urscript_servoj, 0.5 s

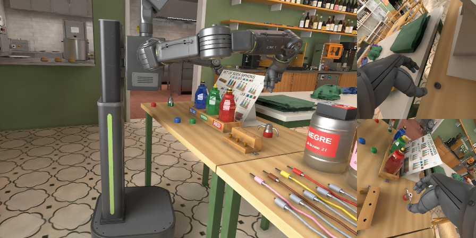R joints 109 60 -106 79 131 -73 -61, 542 -300 992, 0 0 -100, 26 97 0, 36, tips 12 15 105, 20 64 105, 5 63 105, -8 34 55, -18 33 50. L joints 89 56 -99 54 117 -51 -37, 639 433 876, 0 0 -100, -90 44 0, 50, tips 12 -8 104, 20 -70 105, 5 -71 105, -8 -34 55, -18 -33 50. Torso joints 638. Base. Camera 10 -1185 1123, 17 94 -28, 98 -17 5
servoj([1.9095, 1.0453, -1.8422, 1.3849, 2.2842, -1.2762, -1.0614]) # right
rq_move(140) # right
set_thumb([0.012, 0.015, 0.105]) # right
set_index([0.020, 0.064, 0.105]) # right
set_middle([0.005, 0.063, 0.105]) # right
set_ring([-0.008, 0.034, 0.055]) # right
set_little([-0.018, 0.033, 0.050]) # right
servoj([1.5560, 0.9707, -1.7193, 0.9387, 2.0386, -0.8864, -0.6487]) # left
rq_move(97) # left
set_thumb([0.012, -0.008, 0.104]) # left
set_index([0.020, -0.070, 0.105]) # left
set_middle([0.005, -0.071, 0.105]) # left
set_ring([-0.008, -0.034, 0.055]) # left
set_little([-0.018, -0.033, 0.050]) # left
set_torso([0.638])
set_base([0.000, 0.000, 0.0000])

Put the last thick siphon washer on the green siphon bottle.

set_thumb([0.013, 0.015, 0.105]) # right
set_ring([-0.008, 0.033, 0.055]) # right
set_little([-0.018, 0.033, 0.049]) # right
servoj([1.3869, 0.9128, -1.6902, 0.8396, 2.1205, -0.7746, -0.7754]) # left
rq_move(96) # left
